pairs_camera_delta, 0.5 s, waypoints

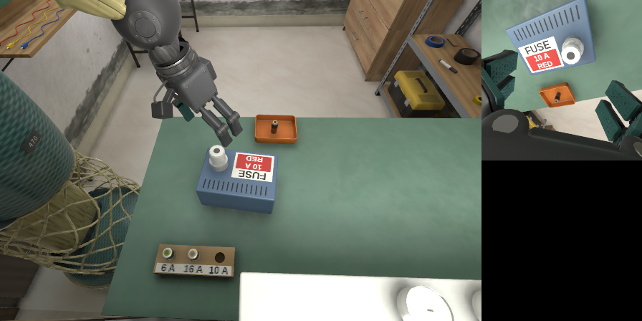R -59 -75 474, 26 49 83, -71 -49 51, 112. Camera 599, -3 -56 -83

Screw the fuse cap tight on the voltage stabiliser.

position x=+0 y=-3 z=-5 rotation rx=+0.4 ry=+1.1 rz=-2.3 grip=+1
